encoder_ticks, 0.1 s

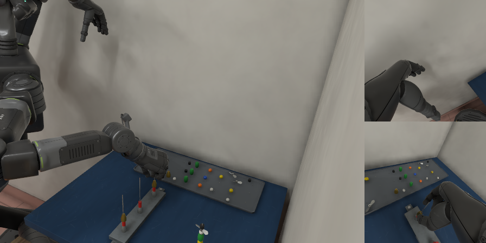R joints 98 116 -98 121 -100 47 -142, 336 -496 107, 12 28 -95, 91 -41 0, 14, tips 15 26 125, 15 68 126, 7 43 68, -10 42 60, -21 39 55. L joints 161 -11 -92 72 119 -115 105, 298 -96 469, 1 10 -99, -85 -52 -6, 96, tips 15 12 123, 21 -106 124, 4 -106 125, -13 -107 122, -28 -104 102. Torso joints 243. Base. Camera -31 -1173 693, 50 74 -45, 84 -54 6
3161,3366,939,3427,906,2578,435,14,15,26,125,15,68,126,7,43,68,-10,42,60,-21,39,55,3876,1928,998,2869,3397,739,3238,96,15,12,123,21,-106,124,4,-106,125,-13,-107,122,-28,-104,102,243,0,0,2048

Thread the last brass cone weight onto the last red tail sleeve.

3169,3365,1049,3429,973,2678,421,17,15,24,125,15,70,126,6,44,72,-10,41,63,-20,38,58,3882,1927,1001,2860,3397,734,3232,96,15,12,123,21,-106,124,4,-106,125,-13,-107,122,-28,-104,102,239,0,0,2048
